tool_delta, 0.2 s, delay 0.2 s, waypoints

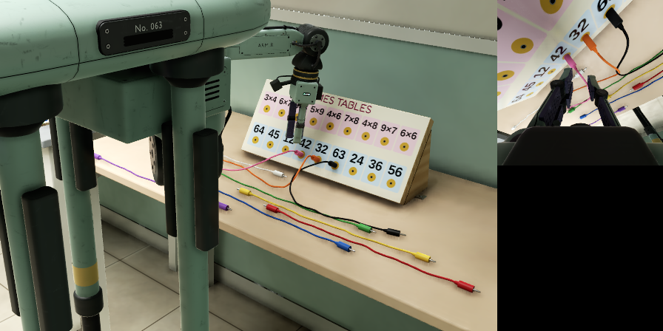R 140 514 1383, -8 100 -1, 12 0 -99, 26. Base. Camera 636, 1 40 92, 100 -3 0

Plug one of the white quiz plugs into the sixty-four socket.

R467490518500517553500 B500500500
